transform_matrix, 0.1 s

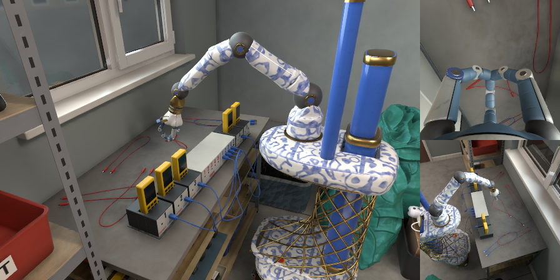R 638 189 863, 29 11 -95, 74 -65 15, 0, tips 0 -5 133, 3 4 133, -8 5 133. Base. Camera -124 1176 1501, 42 -78 -47, -89 -46 -4
matrix: 0.600 0.744 0.294 0.638 0.752 -0.650 0.110 0.189 0.273 0.155 -0.950 0.863; gripper: 0.000; thumb: 0.000 -0.005 0.133; index: 0.003 0.004 0.133; middle: -0.008 0.005 0.133
base: 0.000 0.000 0.000

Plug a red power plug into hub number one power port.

matrix: 0.584 0.757 0.291 0.608 0.767 -0.633 0.108 0.224 0.266 0.160 -0.951 0.829; thumb: 0.000 0.005 0.126; index: -0.008 -0.005 0.122; middle: 0.004 -0.003 0.122
